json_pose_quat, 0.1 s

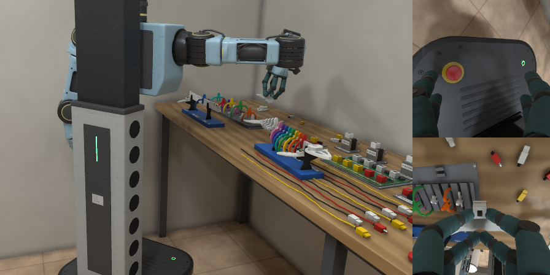R 431 -369 910, -3 24 -97, -69 -71 -16, 12, tips 18 -16 131, 19 12 131, -19 4 130, -19 -7 130. L 126 107 345, 19 -49 -85, -5 -87 49, 112, tips 19 66 131, 19 -66 131, -19 -66 131, -19 66 131. Base. Camera -1116 -833 1173, 87 41 -27, 44 -90 5
{"right": {"position": [0.431, -0.369, 0.910], "rotation": [0.107, -0.922, 0.368, 0.057], "gripper": 0.012, "thumb": [0.018, -0.016, 0.131], "index": [0.019, 0.012, 0.131], "middle": [-0.019, 0.004, 0.130], "ring": [-0.019, -0.007, 0.130]}, "left": {"position": [0.126, 0.107, 0.345], "rotation": [0.257, 0.961, 0.000, 0.101], "gripper": 0.112, "thumb": [0.019, 0.066, 0.131], "index": [0.019, -0.066, 0.131], "middle": [-0.019, -0.066, 0.131], "ring": [-0.019, 0.066, 0.131]}, "base": [0.000, 0.000, 0.000]}

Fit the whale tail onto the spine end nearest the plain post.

{"right": {"position": [0.405, -0.339, 0.914], "rotation": [0.116, -0.972, 0.187, 0.080], "gripper": 0.000, "thumb": [0.018, -0.009, 0.128], "index": [0.019, 0.000, 0.125], "middle": [-0.019, -0.008, 0.125], "ring": [-0.019, 0.005, 0.125]}, "left": {"rotation": [0.258, 0.961, 0.000, 0.101]}}
